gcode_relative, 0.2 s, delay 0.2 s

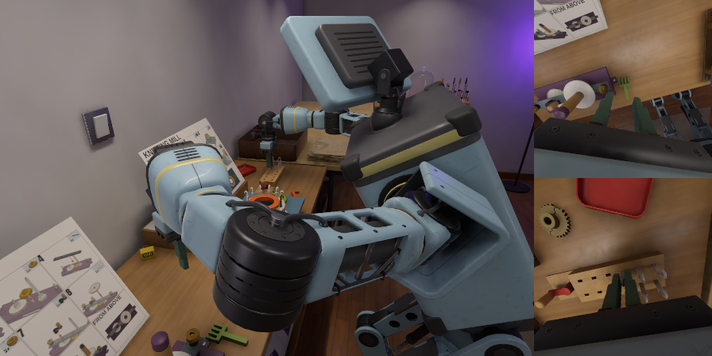R 592 -554 66, 0 0 -100, 1 -100 0, 8. L 484 310 211, -1 -1 -100, -49 -87 1, 34. Base. Camera 168 761 620, 29 -86 -41, -95 -30 -4

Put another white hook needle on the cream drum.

T1 G91 G1 X-0.9 Y2.1 Z24.4 A0.0 B0.0 C0.0 S5.7
